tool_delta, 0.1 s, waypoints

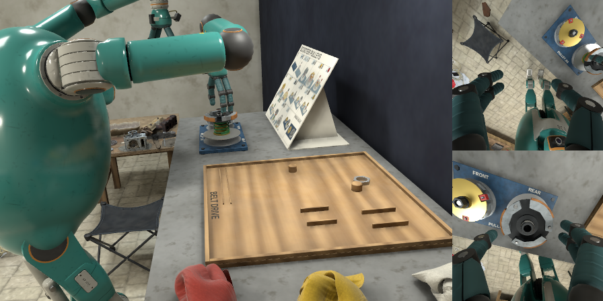R -42 303 1267, 1 100 1, 39 0 -92, 103, tips 0 -60 146, 12 61 147, -12 60 147. L -225 157 1464, -2 100 0, 67 1 -75, 79, tips 0 49 146, 12 -48 147, -12 -48 147. Base. Camera 441, -2 34 94, 100 7 0

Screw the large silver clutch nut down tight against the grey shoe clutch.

R501503488500500501485t500508500i500493500m500493500 L500500500500501499499t500500500i500501500m500501500 B500500500
